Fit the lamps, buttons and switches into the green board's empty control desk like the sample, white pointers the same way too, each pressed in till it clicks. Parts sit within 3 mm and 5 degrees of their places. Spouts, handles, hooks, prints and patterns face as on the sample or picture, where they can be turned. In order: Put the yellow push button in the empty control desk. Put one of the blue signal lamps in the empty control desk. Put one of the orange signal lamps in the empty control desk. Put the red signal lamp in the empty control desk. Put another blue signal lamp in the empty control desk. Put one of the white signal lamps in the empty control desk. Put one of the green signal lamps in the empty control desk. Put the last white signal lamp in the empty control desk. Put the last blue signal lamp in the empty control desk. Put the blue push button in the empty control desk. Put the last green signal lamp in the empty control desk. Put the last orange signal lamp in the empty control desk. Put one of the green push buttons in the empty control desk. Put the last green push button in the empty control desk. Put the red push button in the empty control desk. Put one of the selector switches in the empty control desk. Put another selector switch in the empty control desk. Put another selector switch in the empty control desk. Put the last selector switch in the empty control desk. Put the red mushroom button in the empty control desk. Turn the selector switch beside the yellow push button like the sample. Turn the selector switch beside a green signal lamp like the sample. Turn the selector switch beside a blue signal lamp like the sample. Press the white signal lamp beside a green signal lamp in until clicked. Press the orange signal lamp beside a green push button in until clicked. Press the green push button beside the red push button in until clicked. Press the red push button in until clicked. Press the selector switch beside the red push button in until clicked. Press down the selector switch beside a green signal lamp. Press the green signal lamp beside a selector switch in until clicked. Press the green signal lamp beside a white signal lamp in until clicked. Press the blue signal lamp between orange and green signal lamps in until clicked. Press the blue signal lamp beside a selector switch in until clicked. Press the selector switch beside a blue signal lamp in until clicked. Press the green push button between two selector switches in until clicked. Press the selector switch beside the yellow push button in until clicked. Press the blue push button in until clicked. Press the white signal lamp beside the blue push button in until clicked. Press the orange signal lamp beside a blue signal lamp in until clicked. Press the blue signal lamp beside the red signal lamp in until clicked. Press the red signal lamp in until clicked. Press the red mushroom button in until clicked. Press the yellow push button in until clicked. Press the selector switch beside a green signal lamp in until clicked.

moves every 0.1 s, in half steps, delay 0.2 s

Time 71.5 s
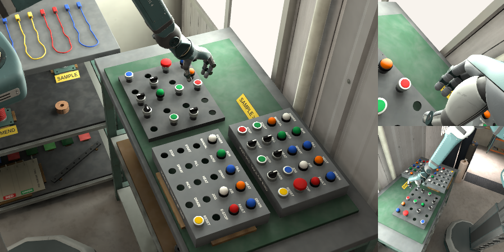C546 R508778582500600500584500554040t515519624i522574625m504574626e447650537

R473498605502484499500
R472500604502484499500
R472500604500484500500
R473508600500486500500
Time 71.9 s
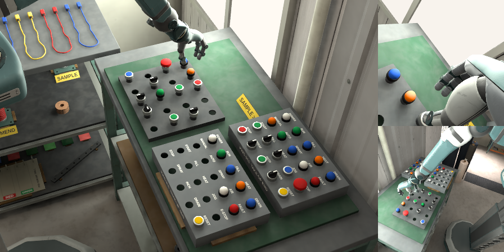C546 R503778604500600500577500564040t515519624i522574625m504574626e442655547

R481540578502490499500
R487574550502494499500
R492588525
R496578508502498499500
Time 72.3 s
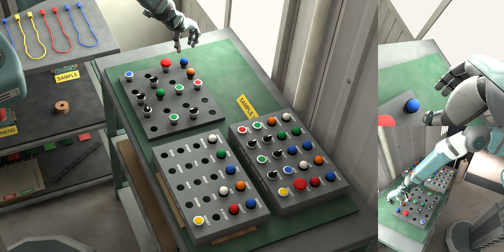C546 R498782621500600500571500571040t515519624i522574625m504574626e437666555

R498556501
R500532500
R499516498
hold
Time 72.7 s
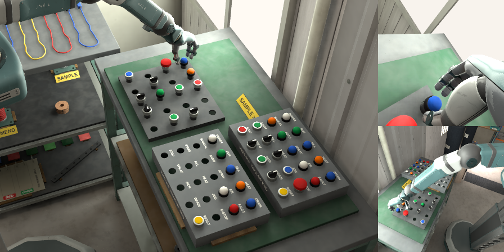C546 R497798625500600500569500572040t515519624i522574625m504574626e436684555

hold
hold
Rt500506500i500495500m500494500
hold
Ri500495500m500494500
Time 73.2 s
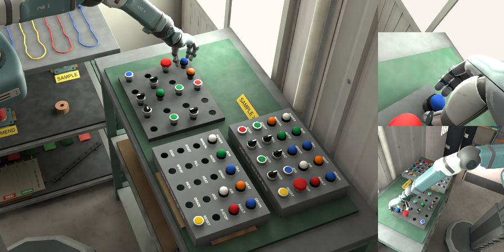C546 R497800624500600500569500572040t515519624i521574625m504574626e436686555

Rt500505500i500495500m500494500
Rt500504500i500495500m500494500
Rt500504500i500495500m500494500
Rt500499500i500495500m500499499
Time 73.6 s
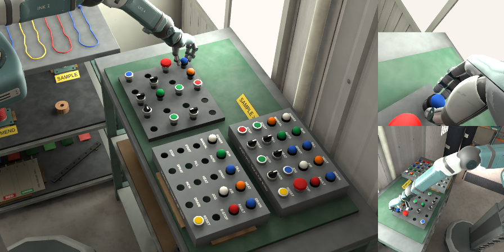C546 R497800624500600500569500572026t515526625i521568625m504566626e436686555

Ri500495500
R500500500t500503499i500499500m500497499
Rt501509498i499498499m500495499
R500498500t501510498
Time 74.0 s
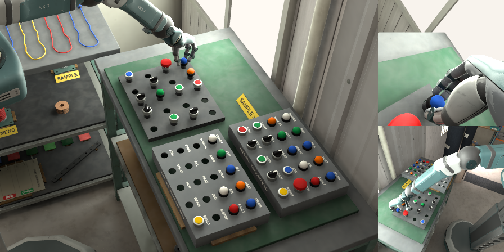C546 R497800624501600500569499572024t515525625i522563626m504565625e436686555

R500484500t500510498i499497499
R502466499i500496499
R504438492500502500500
R505418478498504501500m501495498
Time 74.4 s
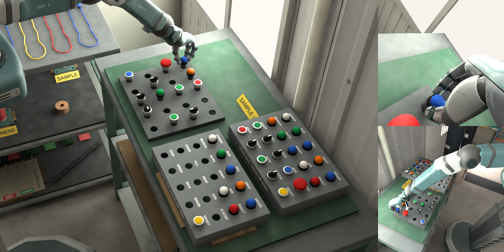C546 R497797624501600500569499572022t516527624i521564625m503564626e436685555

R509422448498508501500
R515444420500512500500t500510498i500495498
R519470401500514500500t500511497i500494498m500494498
R522490391498516501500t500512497
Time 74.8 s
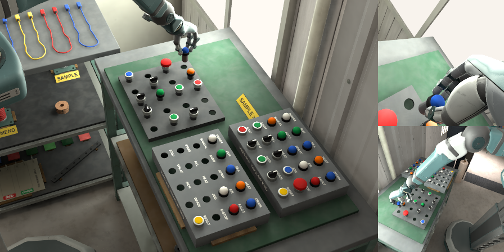C546 R499783617500600500572500569022t515527624i521563625m504564626e438667554

R522500388498516501500
R524500387498518501500
R524500387498518501500
R524500387500518500500t501511498i499496499
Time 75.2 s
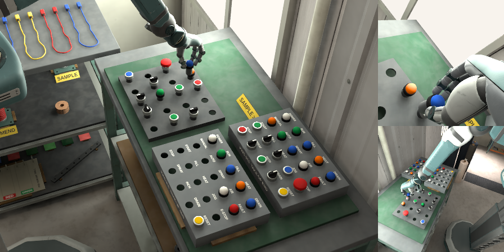C546 R503780594500600500580500560021t515527624i522563625m504564626e443655546

R524500387500520500500t500509498m501495498
R524500387500520500500t500508498i499497499
R524500387498520501500
R524500387498520501500t500509498
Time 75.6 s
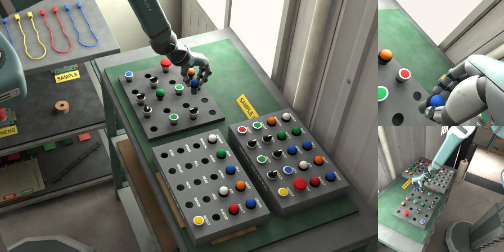C546 R507780571500600501588500548021t515527625i521563625m504564626e448650536

R524500387500522500500
R524500387500522500500
R522500386500522500500
R521500387500522500500t500511498i500496499
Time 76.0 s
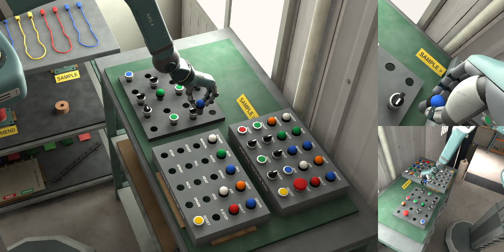C546 R512780548500600501594500534022t515527625i521563625m504564626e453647524

R522500386500522500500i500495499m500494498
R522500386498522501500t501512497
R522500386498522501500
R524502387499522498500
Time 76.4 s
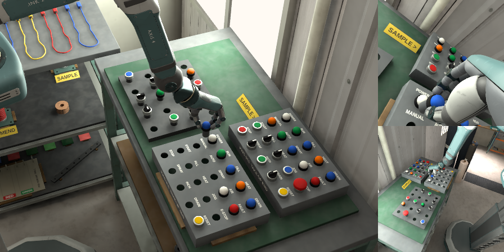C546 R516780524500600501598500518021t515527625i521563625m504564626e456646511

R520510390499520498500t500511497
R518518399500520500500
R514526432500514500500
R506530464
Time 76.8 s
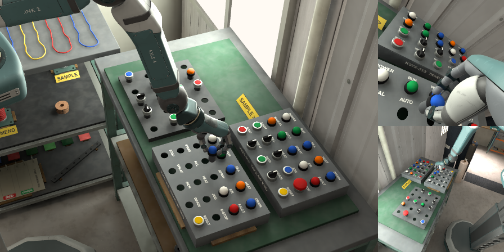C546 R520782501500600500600500502021t516527625i521563625m504564626e458647498

R501522486
hold
R500500497500500500500
hold
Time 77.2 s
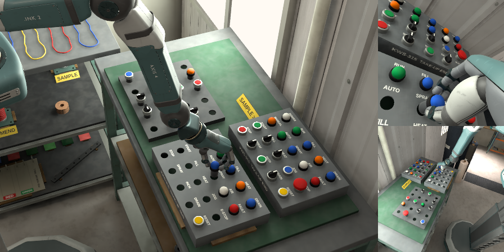C546 R522787495500600500600500498021t516527625i521563625m504564626e460652492

hold
R500502500
R499504498
R499510498
R500518500
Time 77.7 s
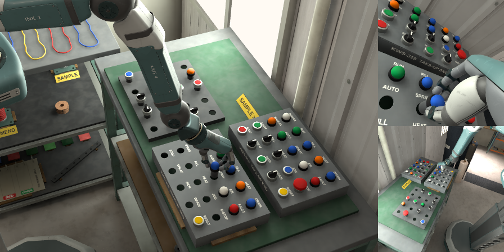C546 R522787494500600500600500497021t516527625i521563625m504564626e460652492

R501528502
R501534502
R500532500
R500526500
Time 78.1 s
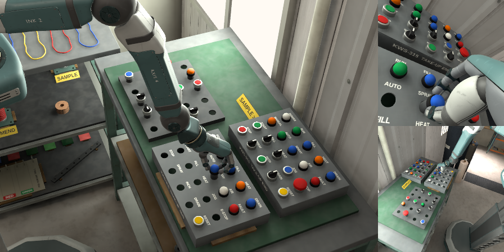C546 R522791494500600500600500497021t516527625i521563625m504564626e461656492

R498514501
hold
Rt499511497m500493497
hold
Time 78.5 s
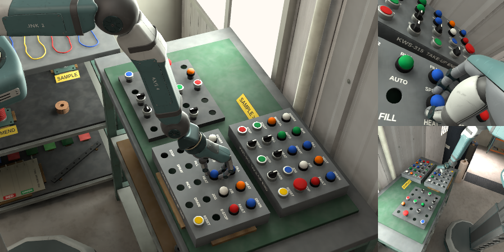C546 R522796494500600500600500498021t516527624i521563625m504564626e462661492

Rt500508498i500496499m500495498
Rt500503500i500499500m501498500
R500498500t500499500i500501500m500501500
R500494500t500497500i500503500m500504500
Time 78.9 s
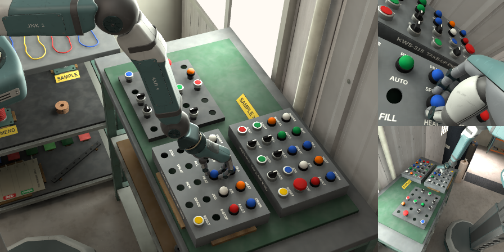C546 R522796495500600500600500498021t515527624i521563625m503564626e462661492

R500490500t500495500i500505500m500505500
R500472500t500491500i500511500m500512500
R495454504t500494500i500509500m501508500
R484440521500496500500t500497500
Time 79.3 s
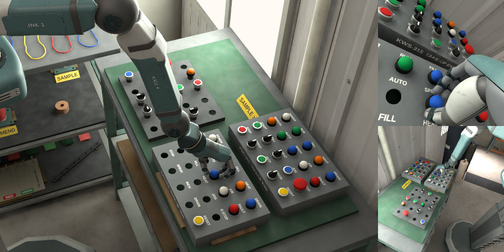C546 R522795495500600500600500498027t515524625i522566625m504567626e461660492

R470438545500490500500i500501500
R456458570500486500500
R446484586500482500500
R440500591500480500500
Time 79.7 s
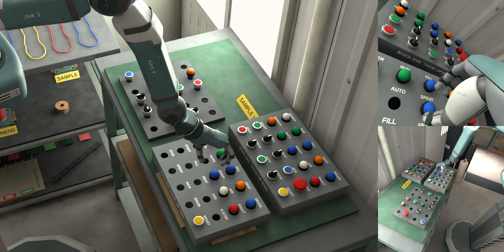C546 R520785497500600500600500500041t515519625i522575625m504575626e459648495

R440502594501480502500
R440500594501478502500
R438500595500476500500
R438500595500476500500
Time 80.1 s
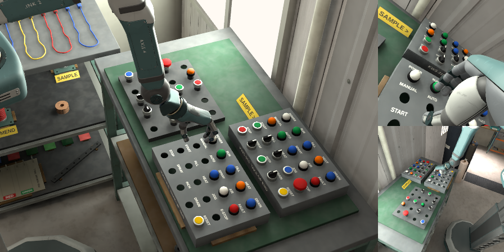C546 R507781517501600500599499515041t515519625i522574626m504575626e457644506

R438500595501476502500
R440500597501476502500
R440500597501476502500
R440500594500476500500
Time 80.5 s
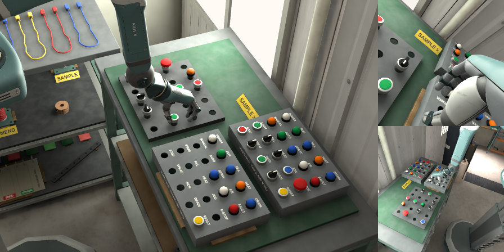C546 R494781537501600500595500532041t515519625i522574626m504575626e453642519

R438500595500474500500
R438500595500474500500
R437500593501474502500
R437500593501476502500
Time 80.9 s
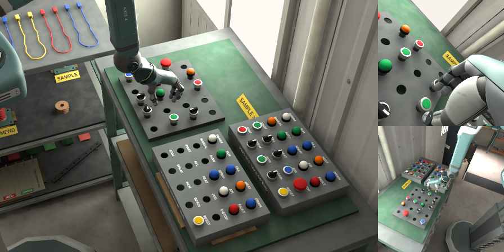C546 R482781556500600500587500549041t515519625i522574626m504575626e447642533

R438500595501476502500
R438500595500474500500
R437500593500474500500
R437500593500476500500
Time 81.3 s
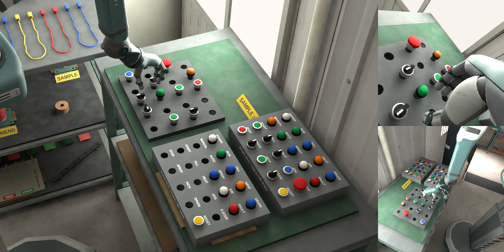C546 R469781575500600500577500564041t515519625i522574626m504575626e439642545

R439504592501478502500
R444526580501480502500
R454550564502484499500
R472568539502490499500
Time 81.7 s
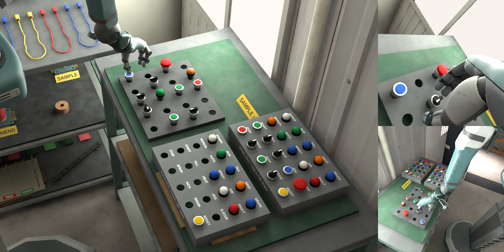C546 R457782595500600499564500577041t515519625i522574626m504575626e429643556

R488574517
R497556505
R498534501
R499514498
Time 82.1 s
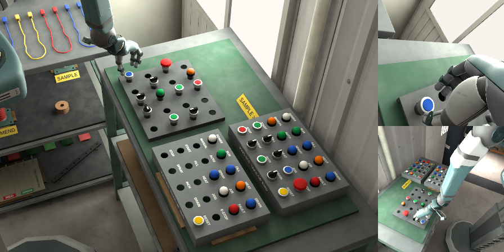C546 R451795604500600500558500582041t515519625i522574626m504575626e426656563

hold
hold
hold
Rt500507500i500495500m500494500
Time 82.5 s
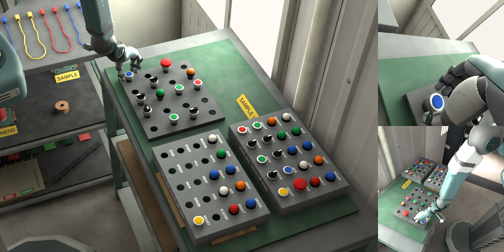C546 R450799604500600500558500582041t515519625i522574626m504575626e426661563

hold
R500500500i500494500m500494500
Rt500506500i500494500m500494500
Rt500505500i500494500m500494500
Rt500505500i500494500m500494500
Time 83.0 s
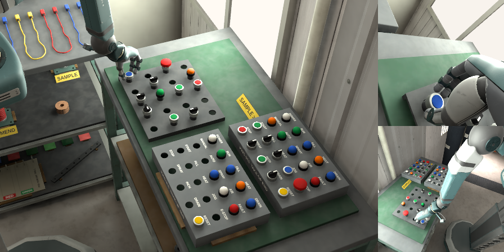C546 R450799604500600500558500582031t515524625i522570626m505570626e426661563

Rt500502499i499498499m500498499
Rt500507498i499497499
Rt501511497i499495498m500497498
Rt501513496i500494498
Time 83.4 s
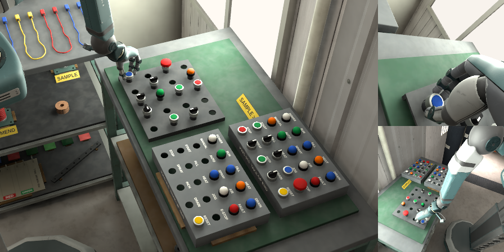C546 R450799604500600500558500582024t515526625i522565626m504565626e426661563

R500498500t501512497i500493498m500495498
R500484500
R502468499
R505442491500502500500
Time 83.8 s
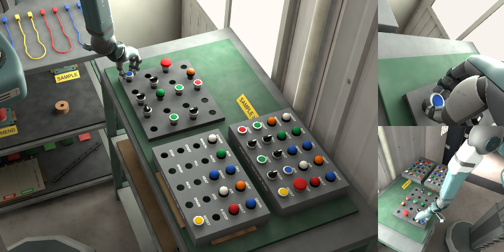C546 R450799604500600500558500582022t515529624i521565625m504566626e426661563

R512422477498506501500
R526432447498512501500
R539456421500518500500
R549480408500522500500
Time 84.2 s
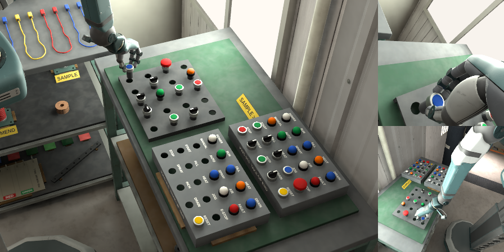C546 R452788602500600500559500580022t516528624i521565625m504566625e426649561

R552494403500524500500
R552500400500524500500
R554500399500526500500
R555500397498526501500
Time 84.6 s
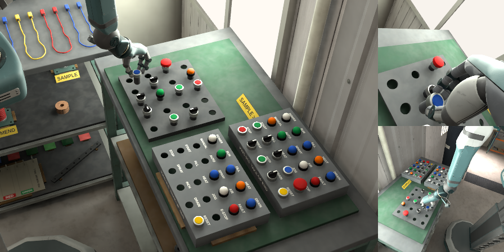C546 R460782584500600500571500571022t516528624i521565625m504566625e433642551

R554500399497526500500
R552500397499526498500
R552500397499528498500
R552500397500528500500
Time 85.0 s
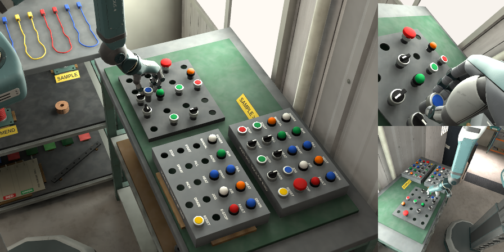C546 R471782563500600500583500556022t516528624i521565625m504565625e443642539

R554500399500528500500
R552500397500528500500
R552500397499526498500t500511497
R552500397499526498500
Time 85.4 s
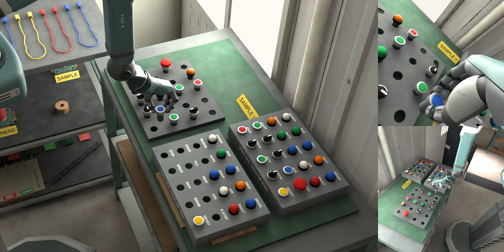C546 R481782545500600500592500540022t516528624i521565625m504565625e451642525

R552500397498526501500
R551498395498526501500
R552498397499524498500
R552500397499524498500
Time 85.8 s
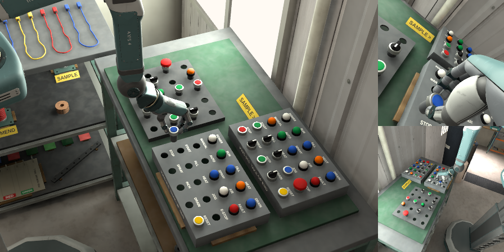C546 R493782521500600500598500519022t515528624i521565625m504566625e455642510

R551500395500524500500
R550500397500522500500
R551500398499520498500
R549504400499520498500
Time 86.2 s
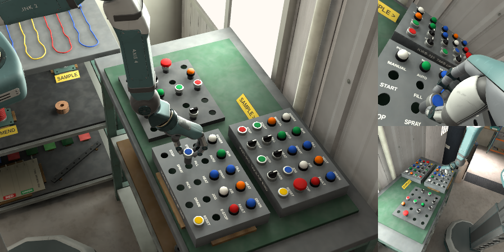C546 R504782500500600500600500501022t515528624i521565625m504566625e457643495

R544508406500518500500
R531518433500512500500
R516522463499506498500
R506516485
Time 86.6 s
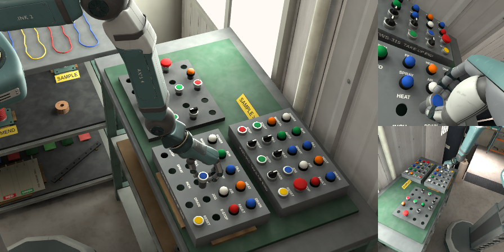C546 R514783479500600500599500486022t515528624i521565625m504566625e458647483

hold
hold
hold
R499502498
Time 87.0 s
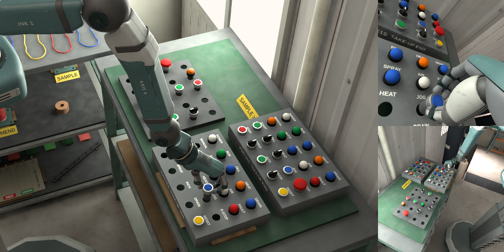C546 R516786475500600500599500483022t515528624i521565625m504566625e458651481

R497504500
R498510501
R498518501
R500528500
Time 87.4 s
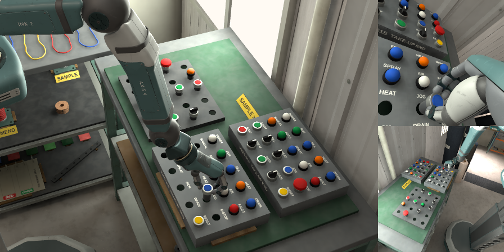C546 R516787474500600500599500483022t515528624i521565625m504566625e459651480

R500534500
R500532500
R500524500
R499514498
